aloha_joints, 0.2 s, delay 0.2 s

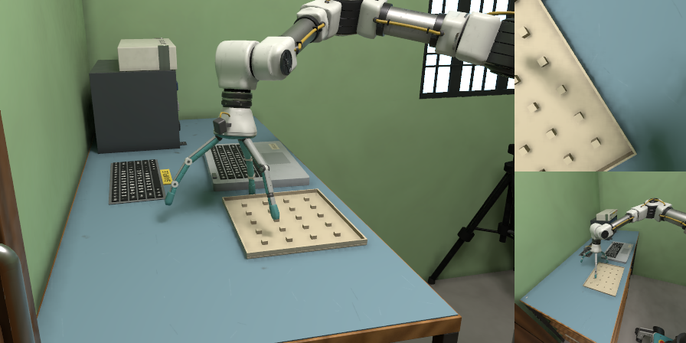R joints 112 41 -115 98 102 -64 112, 666 -175 20, 9 17 -98, 51 -86 -10, 175, tips 0 -125 183, 107 62 183, -108 62 182. Torso joints 282. Base. Camera 796 733 415, -19 -93 -33, -98 20 0
[1.956, 0.720, -2.000, 1.711, 1.783, -1.125, 1.958, 1.00, 0.000, -0.125, 0.183, 0.107, 0.062, 0.183, -0.108, 0.062, 0.182, 0.282, 0.000, 0.000, 0.000]

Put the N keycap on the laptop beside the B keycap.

[1.919, 0.658, -1.976, 1.566, 1.817, -1.140, 1.875, 1.00, 0.000, -0.124, 0.183, 0.108, 0.062, 0.183, -0.108, 0.062, 0.182, 0.283, 0.000, 0.000, 0.000]
